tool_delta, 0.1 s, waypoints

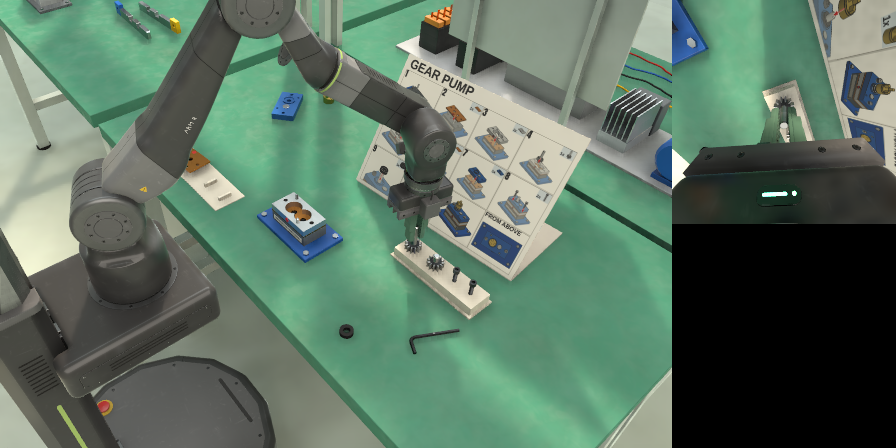R 161 811 812, 0 100 0, 91 0 41, 11. Base. Camera 879, 1 70 72, 100 -1 0

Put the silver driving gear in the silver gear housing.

R501500489500500499489 B500500500
